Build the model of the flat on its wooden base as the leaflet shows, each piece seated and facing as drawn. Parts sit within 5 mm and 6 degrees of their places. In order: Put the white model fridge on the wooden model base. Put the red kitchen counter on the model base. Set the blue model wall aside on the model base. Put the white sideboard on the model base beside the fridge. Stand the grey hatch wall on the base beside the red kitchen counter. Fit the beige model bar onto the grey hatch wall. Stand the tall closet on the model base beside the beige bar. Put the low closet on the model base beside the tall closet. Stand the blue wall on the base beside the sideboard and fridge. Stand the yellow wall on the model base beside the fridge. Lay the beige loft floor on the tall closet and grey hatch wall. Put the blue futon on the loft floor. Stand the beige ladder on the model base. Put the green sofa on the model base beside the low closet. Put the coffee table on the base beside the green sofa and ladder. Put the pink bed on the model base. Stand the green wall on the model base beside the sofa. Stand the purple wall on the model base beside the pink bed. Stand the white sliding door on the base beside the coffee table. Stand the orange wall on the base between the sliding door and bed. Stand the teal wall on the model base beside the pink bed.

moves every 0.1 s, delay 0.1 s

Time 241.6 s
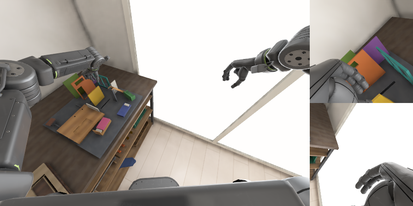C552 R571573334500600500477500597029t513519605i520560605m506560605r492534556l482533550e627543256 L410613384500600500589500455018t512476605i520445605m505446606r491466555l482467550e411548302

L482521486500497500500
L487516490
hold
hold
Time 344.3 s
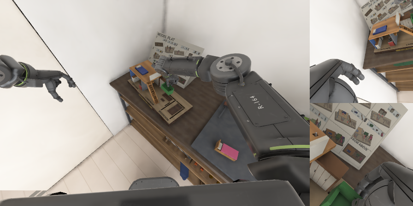C552 R523627386492600497577508563004t511530604i519547605m505547606r491536547l482536543e554552317 L417577325500600500489500401060t513497605i520425605m505425605r492467556l482467550e371546241

R505531498
hold
hold
hold
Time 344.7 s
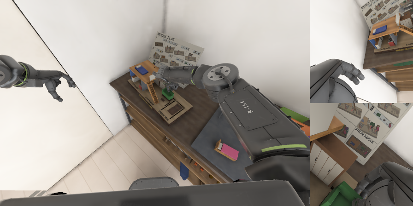C552 R525637386494600498577507563004t511530604i519547605m504547606r491536547l482536543e551559316 L417577325500600500489500401060t513497605i520425605m505425605r492467556l482467550e371546241

R501500499
hold
hold
R500501498502499499500
R500503498503498499500
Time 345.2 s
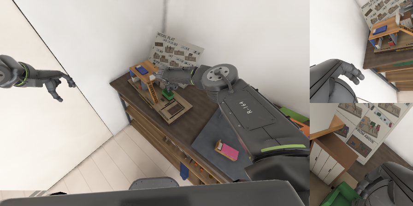C552 R525638386494600498577506563004t511530604i519547605m504547606r491536547l482536543e551560316 L417577325500600500489500401060t513497605i520425605m505425605r492467556l482467550e371546241

R500505498
R500506498502499499500
R500506499
R501505499
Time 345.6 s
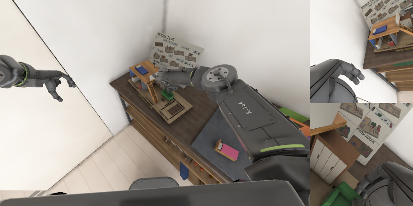C552 R524639386495600500576504565004t511530604i519547605m504547606r491536547l482536543e551560316 L417577325500600500489500401060t513497605i520425605m505425605r492467556l482467550e371546241

R503504499
R504503498501500498500
R501504497502500493500e490512498
R497505497503501489500
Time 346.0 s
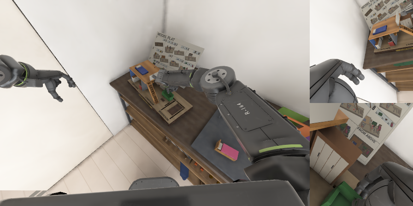C552 R525641386496600501576502565004t511531604i519547605m504547606r491536547l482536543e550561316 L417577325500600500489500401060t513497605i520425605m505425605r492467556l482467550e371546241

R496504497503501490500
hold
R499500498501500497500
hold
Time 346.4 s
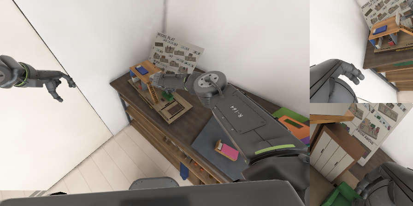C552 R524642385506600504577493564004t511531604i519547605m504547606r491536547l482536543e546565315 L417577325500600500489500401060t513497605i520425605m505425605r492467556l482467550e371546241

hold
R501500499
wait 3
Rt501513496i500493498m500492496
Rt500505499i500498500m500497499
Rt500499500i500501500m500501500
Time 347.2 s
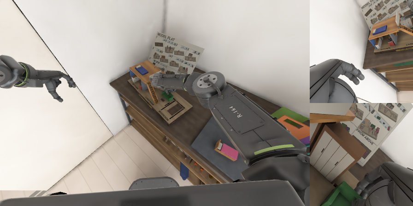C552 R524642385506600503576493564004t511530604i519547605m505547606r491536547l482536543e545565315 L417577325500600500489500401060t513497605i520425605m505425605r492467556l482467550e371546241

Rt500499500m500501500
Rt500498499i499502499m500502499
Rt500498500i499502500m500502500
Rt500495500i500506500m500507500r500499501l500499501
Rt501495500m500506500l501497502
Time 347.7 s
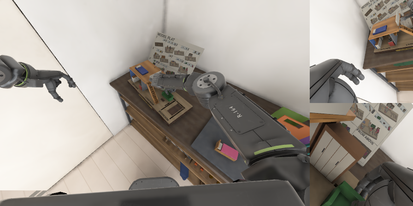C552 R524643385506600503576493564010t511527604i518551605m505550606r491536547l482536543e545566315 L417577325500600500489500401060t513497605i520425605m505425605r492467556l482467550e371546241

Rt501497500i501503500r500499505l500499502
Ri501501500r500499504l501499505
R501498499m501500499
R501491498r500499503l500500502
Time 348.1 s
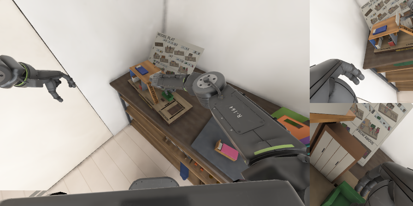C552 R524643385506600503576493564019t512524604i520555605m505555606r491534551l482533547e545565315 L417577325500600500489500401060t513497605i520425605m505425605r492467556l482467550e371546241

R502482498500499500500l500500501
R509471496500495500500l500500501
R516465494500490500500t501497500i500503500m500503500r500500502
R526469491499484501500t501491500i500509500m500509500l500500501
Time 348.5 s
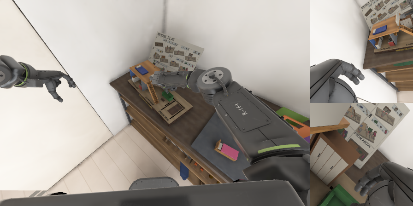C552 R525637385507600504575493566019t512524604i520555605m506555605r491533554l482533549e548562316 L417577325500600500489500401060t513497605i520425605m505425605r492467556l482467550e371546241

R533477488499480501500t500486500i500514500m500514500
R537487486499477501500t500484500i500516500m500516500
R538495485499475501500t500488500l501500501
R538499485499474501500i500506500e558491485
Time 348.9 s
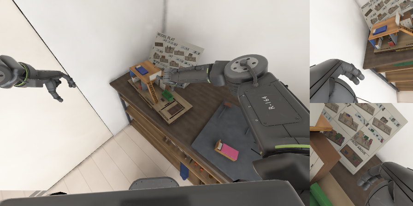C552 R534630382505600505559493580050t513508605i520571605m506571605r491533555l482533549e565552316 L417577325500600500489500401060t513497605i520425605m505425605r492467556l482467550e371546241

R539501484498474501500e560498481
R539501485498475501500e558504475
R539501485499475501500
R539502485499475501500
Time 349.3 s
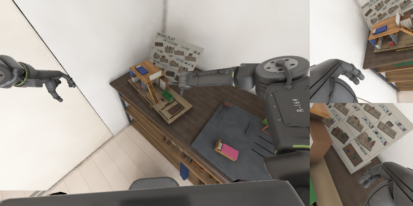C552 R547630377503600504532495595058t513504605i520574605m506574605r491533555l482533550e587550308 L417577325500600500489500401060t513497605i520425605m505425605r492467556l482467550e371546241

R539502485499474501500
R539503485499474501500e543503469 Le500499502
R539503485499474501500e539502470
R539503485499475501500e534504471
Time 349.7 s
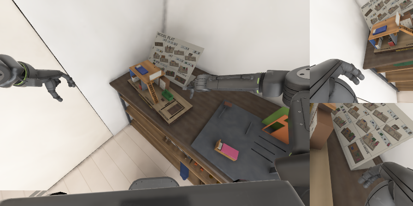C552 R557631374502600504508496600058t513504605i520574605m506574605r491533555l482533550e598550302 L417577325500600500489500401060t513497605i520425605m505425605r492467556l482467550e371546241

R539503486499475500500e531503470
R539503486499475500500e527501472
R538503486499475500500e522499476
R538502486499475501500e518498480
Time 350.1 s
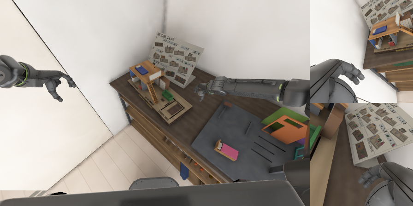C552 R569633369501600502481498598058t513504605i520574605m506574605r491533555l482533550e608551292 L417577325500600500489500401060t513497605i520425605m505425605r492467556l482467550e370547241

R539502486500475500500e516502481
R539502487500475500500
R539502488501475500500
R538502487500474500500
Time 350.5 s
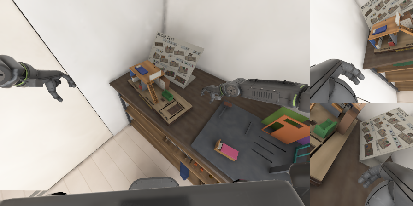C552 R581634365500600501456499590058t513504605i520574605m506574605r491533555l482533550e614551286 L417577325500600500489500401060t513497605i520425605m505425605r492467556l482467550e370546241

R537501486500473501500
R537501486500473501500
R537501486500473501500
R536502486500474500500
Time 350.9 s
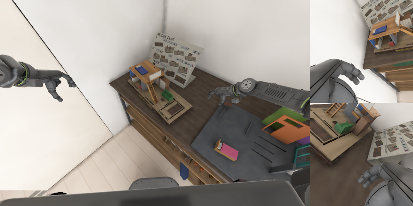C552 R593635361500600500434500575058t513504605i520574605m506574605r491533555l482533550e617558280 L416577325500600500489500401060t513497605i520425605m505425605r492467556l482467550e370546241

R535502487500475500500
R531502488500478500500
R526501490500482500500
R517501492500488500500
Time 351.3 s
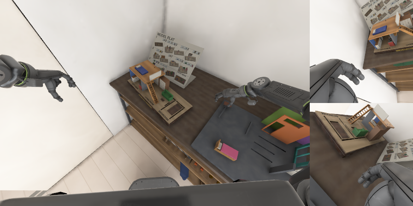C552 R603636358500600500417500555058t513504605i520574605m506574605r491533555l482533550e617562280 L416577325499600500489500401060t513497605i520425605m505425605r492467556l482467550e370546241

hold
R503500497
hold
hold
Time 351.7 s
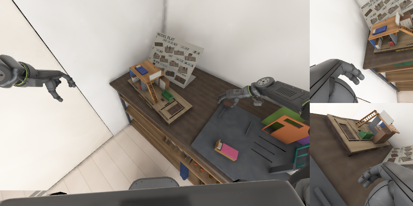C552 R607636356500600500413500548058t513504605i520574605m506574605r491533555l482533550e616563281 L416577325499600500489500401060t513497605i520425605m505425605r492467556l482467550e370546241

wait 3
R499499500
hold
hold
R499499499
hold
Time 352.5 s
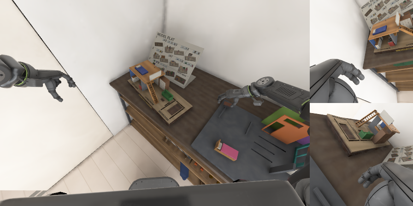C552 R606636357500600500413500548058t513504605i520574605m506574605r491533555l482533550e616563281 L416577325499600500489500401060t513497605i520425605m505425605r492467556l482467550e370546241

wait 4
B501499500
hold
B501499500
B501498500
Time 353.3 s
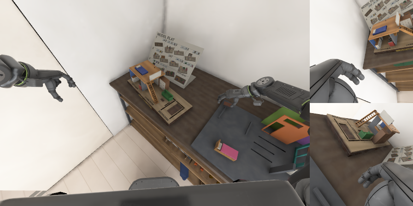C552 R606636357500600500413500549058t513504605i520574605m506574605r491533555l482533550e616563281 L416577325500600500489500401060t513497605i520425605m505425605r492467556l482467550e370546241

B502498500
B502498499
B502498499
B503497499
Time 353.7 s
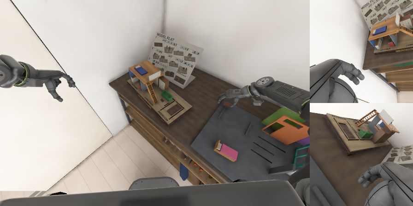C552 R606636357500600500413500549058t513504605i520574605m506574605r491533555l482533550e616563281 L416577325499600500489500401060t513497605i520425605m505425605r492467556l482467550e370546241

B503497499
B503497499
B503496499
B503496499
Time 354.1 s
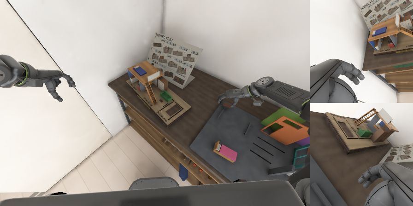C552 R606636357500600500413500548058t513504605i520574605m506574605r491533555l482533550e616563281 L416577325499600500489500401060t513497605i520425605m505425605r492467556l482467550e370546241

B503496499
B504496499
B504496499
B504496499
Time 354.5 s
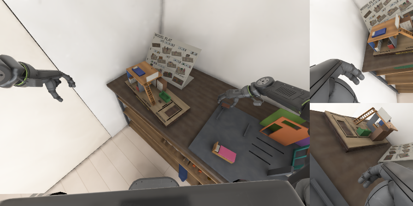C552 R606636357500600500413500548058t513504605i520574605m506574605r491533555l482533550e616563281 L416577325499600500489500401060t513497605i520425605m505425605r492467556l482467550e370546241

B504496499
B504496499
B503496499
B503496499
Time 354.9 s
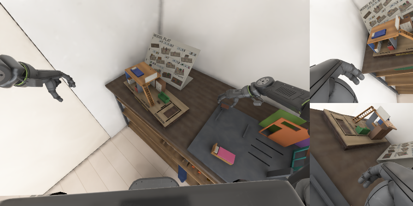C552 R606636357500600500413500548058t513504605i520574605m506574605r491533555l482533550e616563281 L416577325499600500489500401060t513497605i520425605m505425605r492467556l482467550e370546241

B504496498
B504496498
B504496499
B503497499
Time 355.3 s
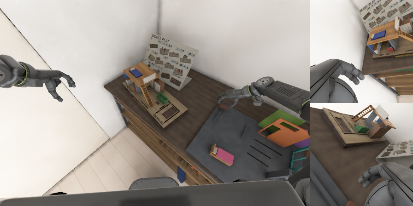C552 R606636357500600500413500549058t513504605i520574605m506574605r491533555l482533550e616563281 L416577325499600500489500401060t513497605i520425605m505425605r492467556l482467550e370546241

B503497499
B503497499
B503497500
B503497499
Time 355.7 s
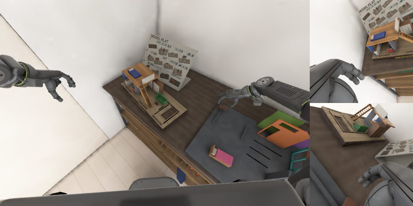C552 R606636357500600500413500548058t513504605i520574605m506574605r491533555l482533550e616563281 L417577325499600500489500401060t513497605i520425605m505425605r492467556l482467550e370546241

B502497499
B502498499
B502498500
hold
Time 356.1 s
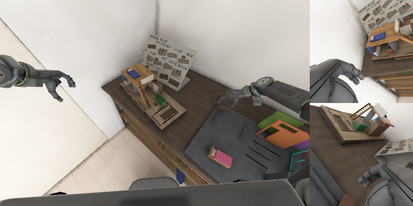C552 R606636357500600500413500548058t513504605i520574605m506574605r491533555l482533550e615563281 L416577325499600500489500401060t513497605i520425605m505425605r492467556l482467550e370546241

B501498500
hold
hold
B501500499
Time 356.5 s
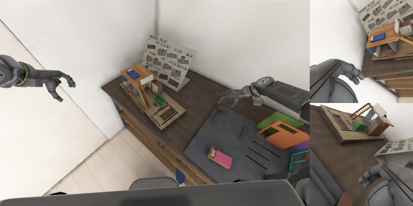C552 R606636357500600500413500549058t513504605i520574605m506574605r491533555l482533550e616563281 L416577325500600500489500401060t513497605i520425605m505425605r492467556l482467550e370546241

hold
hold
hold
hold
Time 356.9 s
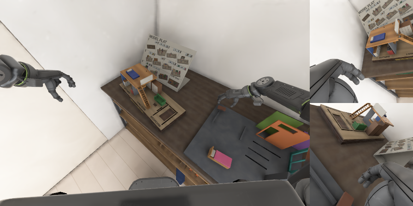C552 R606636357500600500413500548058t513504605i520574605m506574605r491533555l482533550e616563281 L416577325499600500489500401060t513497605i520425605m505425605r492467556l482467550e370546241

R501506498
R501513498
R501513499
hold
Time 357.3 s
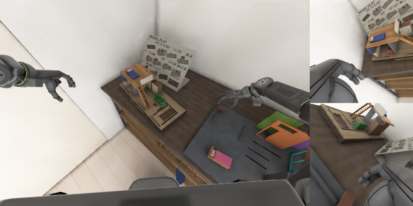C552 R606637357500600500413500548058t513504605i520574605m506574605r491533555l482533550e615564282 L416577325499600500489500401060t513497605i520425605m505425605r492467556l482467550e370546241

R500503499
hold
hold
hold
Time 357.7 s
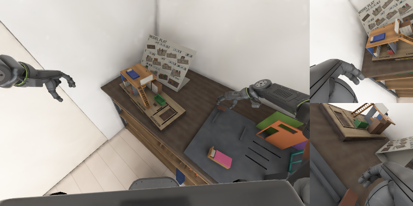C552 R607640357500600500413500548058t513504605i520574605m506574605r491533555l482533550e615565282 L416577325499600500489500401060t513497605i520425605m505425605r492467556l482467550e370546241

R500507499
R500515499
R500521500
R500522499
R500516500
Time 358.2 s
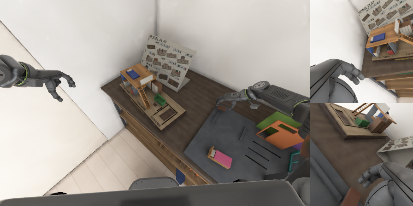C552 R607643357500600500412500548058t513504605i520574605m506574605r491533555l482533550e613567283 L416577325499600500489500401060t513497605i520425605m505425605r492467556l482467550e370546241

hold
hold
Rt500503500i500498500m500497500
Rt500505500i500496500m500495500
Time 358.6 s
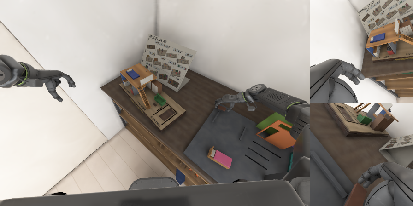C552 R607647357500600500413500549058t513504605i520574605m506574605r491533555l482533550e611570285 L416577325499600500489500401060t513497605i520425605m505425605r492467556l482467550e370546241

Rt500505500i500496500m500495500
Rt500505500i500496500m500495500
Rt500504500i500495500m500495500
Rt500504500i500495500m500495500
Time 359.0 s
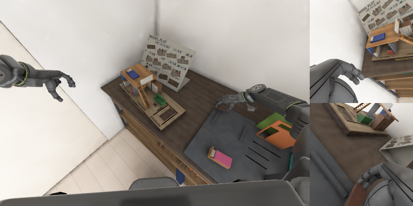C552 R607647357500600500413500549048t513509605i520570605m506569605r491533555l482533550e611570285 L416577325499600500489500401060t513497605i520425605m505425605r492467556l482467550e370546241

Rt500499500i500495500m500498500
Ri500495500m500501500
Rt500505500i500499500m500498500
Rt501514498i500497499m500495499r500501498l500500498
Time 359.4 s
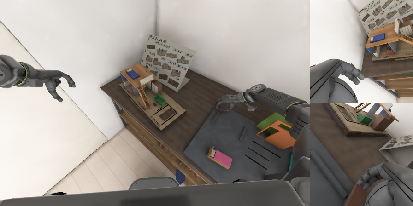C552 R607647357500600500413500548045t513509605i520565606m506566605r491533555l482533550e611570285 L416577325499600500489500401060t513497605i520425605m505425605r492467556l482467550e370546241

Rt501521497i499494499m500491498r500500497
Ri499491499
Rt501519497i499489499m499489498r500500498l501500498
Rt501518497r500500498
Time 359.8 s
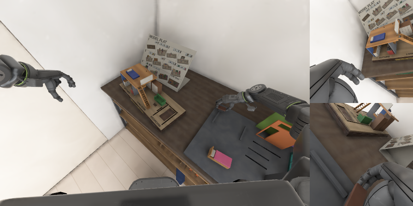C552 R607647357500600500413500548041t513512604i520566605m506566605r491534553l482533548e611570285 L416577325499600500489500401060t513497605i520425605m505425605r492467556l482467550e370546241

Ri499490498r500500498l500500498
Rr500500498l500500498
hold
Rr500500498l500501498
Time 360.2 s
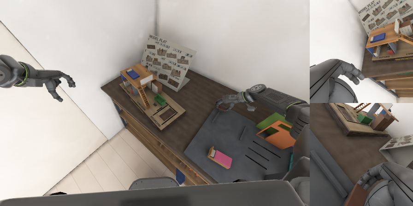C552 R607647357500600500413500548041t513512605i519565605m505565605r492533550l482533546e611570285 L416577325499600500489500401060t513497605i520425605m505425605r492467556l482467550e370546241

hold
R499498498
R499490498t501519497r500501499l500501499
R498481499
R492470500501500500500
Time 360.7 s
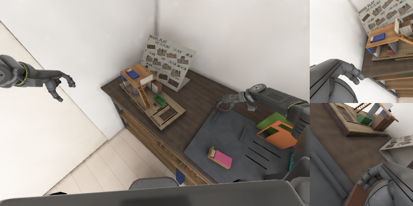C552 R607646357500600500413500548041t513511605i519565605m505565605r492534548l482535544e612570284 L416577325499600500489500401060t513497605i520425605m505425605r492467556l482467550e370546241

R482464500502501500500
R464468501502503500500m500491497r500501499l500500499e513477488
R447476503503506500500e510480490
R435483504503507500500e505484496
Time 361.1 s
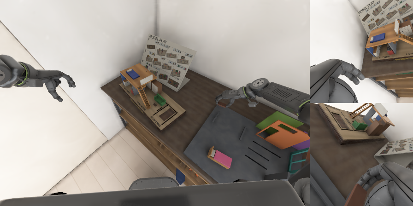C552 R600637357501600501413500550041t513511605i519565605m505565605r492535548l482535543e616564280 L416577325499600500489500401060t513497605i520425605m505425605r492467556l482467550e370546241

R430487504504508501500e501488502
R427488503504507501500e497489507
R427489503505507501500e493489513
R427489503505507501500e489487519
